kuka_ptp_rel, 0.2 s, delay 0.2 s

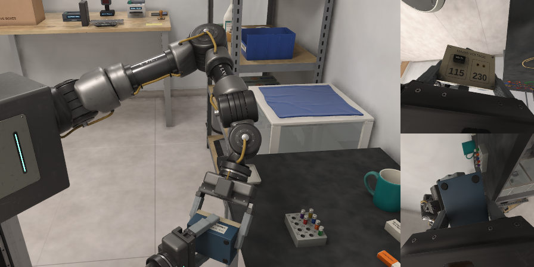R joints 55 0 -72 83 -15 2 -37, 506 270 112, 10 100 -1, 0 -1 -100, 70. L joints -54 123 41 111 -25 30 74, 512 271 117, 12 -67 -73, 98 18 -1, 100. Torso joints 616. Camera 858 -209 665, -56 69 -46, 78 63 0

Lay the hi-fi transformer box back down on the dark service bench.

R: GRIP(85.9)
L: PTP_REL {A1 0.08, A2 0.02, A3 0.01, A4 0.03, A5 -0.03, A6 0.02, A7 0.06}
L: GRIP(90.0)
